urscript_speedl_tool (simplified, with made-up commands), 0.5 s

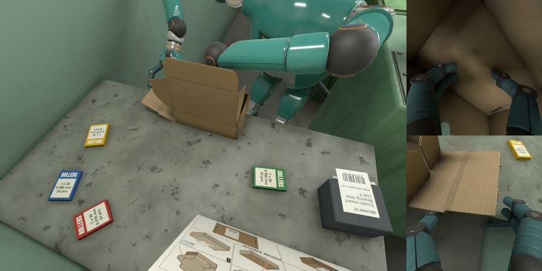R -187 553 644, -28 68 -68, -96 -26 13, 105, tips 0 -62 145, 12 60 147, -12 59 147. L 22 559 500, 1 100 0, -92 1 -39, 62, tips 0 41 146, 12 -39 147, -12 -39 147. Base. Camera 1378, -4 81 58, 100 5 0

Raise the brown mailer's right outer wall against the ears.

right: speedl(in_tool([0.023, -0.033, -0.027, 0.60, -0.12, 0.72]), a=5)
right: rq_move(65)
right: set_thumb([0.000, 0.013, 0.002])
right: set_index([0.000, -0.009, 0.002])
right: set_middle([0.000, -0.009, 0.002])
left: speedl(in_tool([0.001, 0.000, -0.002, 0.00, 0.00, 0.00]), a=5)
left: rq_move(134)
left: set_thumb([0.000, -0.002, 0.000])
left: set_index([0.000, 0.000, 0.000])
left: set_middle([0.000, 0.000, 0.000])
set_base([0.000, 0.000, 0.000])
